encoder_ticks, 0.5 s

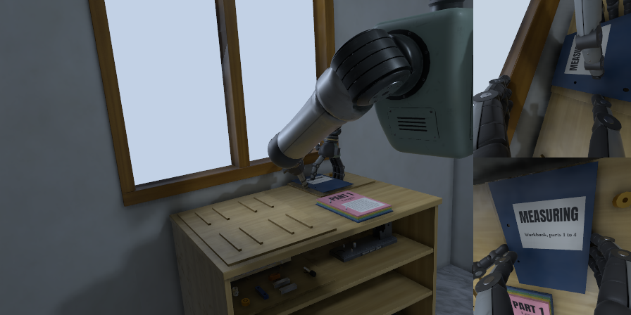R joints 85 29 -115 43 -60 27 -149, 679 -318 39, 4 22 -98, -15 -96 -22, 118, tips 0 -68 145, 23 68 146, 0 68 146, -23 68 146. L joints 55 -3 -69 48 -17 -18 88, 744 -201 77, 61 -58 -54, -71 -11 -69, 126, tips 0 76 145, 23 -74 147, 0 -74 147, -23 -74 147. Torso joints 748. Base. Camera -337 826 495, 80 -55 -22, -58 -81 -10
3010,2375,744,2541,1364,2353,348,118,0,-68,145,23,68,146,0,68,146,-23,68,146,2669,2010,1266,2594,1860,1841,3047,126,0,76,145,23,-74,147,0,-74,147,-23,-74,147,748,0,0,2048

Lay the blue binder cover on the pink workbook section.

3016,2381,750,2557,1361,2349,353,104,0,-68,145,23,65,148,0,64,147,-23,64,147,2670,2008,1269,2601,1859,1834,3049,126,0,76,145,23,-74,147,0,-74,147,-23,-74,147,748,0,0,2048
